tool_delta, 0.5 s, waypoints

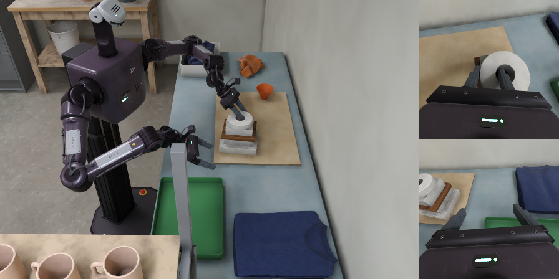R -9 1032 1109, 82 57 9, 10 1 -99, 110. L 142 1066 1435, 62 73 -28, -37 -4 -93, 42. Base. Camera 1232, -1 65 76, 100 1 0

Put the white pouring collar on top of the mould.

R500500500 L500500500500500500513 B500500500
